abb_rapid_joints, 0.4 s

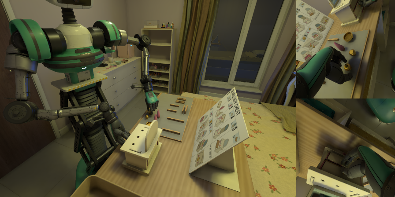R joints 18 29 -63 104 -8 -65 -115, 446 -58 60, 97 10 -21, -21 -1 -98, 6, tips 15 36 124, 23 57 125, 6 58 125, -10 40 66, -21 39 60. L joints 51 79 -101 119 14 -22 56, 326 256 36, 0 1 -100, -87 50 0, 23, tips 15 -20 124, 15 -73 125, 6 -43 74, -10 -40 66, -21 -39 60. Torso joints 398. Base. Camera 840 -406 575, -55 69 -46, 78 62 -1
T_ROB_R: MoveAbsJ [17.9,28.7,-62.7,103.7,-8.0,-64.6,-114.9], vmax, fine, tool0;
T_ROB_R: g_MoveTo 6.1;
T_ROB_R: Set_thumb [14.8,36.4,124.2];
T_ROB_R: Set_index [23.3,57.3,125.3];
T_ROB_R: Set_middle [6.2,57.8,125.2];
T_ROB_R: Set_ring [-9.6,40.5,65.9];
T_ROB_R: Set_little [-21.4,39.3,59.7];
T_ROB_L: MoveAbsJ [51.2,79.4,-101.3,118.7,13.7,-22.4,56.3], vmax, fine, tool0;
T_ROB_L: g_MoveTo 23.2;
T_ROB_L: Set_thumb [15.1,-20.2,124.5];
T_ROB_L: Set_index [14.9,-73.3,125.2];
T_ROB_L: Set_middle [5.9,-43.5,74.2];
T_ROB_L: Set_ring [-9.7,-40.1,65.7];
T_ROB_L: Set_little [-21.4,-38.7,59.6];
Set_torso [398.0];
Set_base [0.0,0.0,0.0];

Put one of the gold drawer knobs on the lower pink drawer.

T_ROB_R: g_MoveTo 6.3;
T_ROB_R: Set_thumb [14.7,36.1,124.2];
T_ROB_R: Set_index [23.3,57.4,125.4];
T_ROB_R: Set_middle [6.1,57.8,124.7];
T_ROB_R: Set_ring [-9.6,40.5,66.0];
T_ROB_R: Set_little [-21.2,39.5,59.5];
T_ROB_L: MoveAbsJ [51.2,79.3,-101.3,118.6,13.6,-22.4,56.3], vmax, fine, tool0;
T_ROB_L: g_MoveTo 15.4;
T_ROB_L: Set_thumb [15.1,-25.2,124.5];
T_ROB_L: Set_index [14.9,-68.3,125.2];
T_ROB_L: Set_middle [5.8,-43.7,73.7];
T_ROB_L: Set_ring [-9.7,-40.2,65.7];
T_ROB_L: Set_little [-21.3,-38.6,59.6];
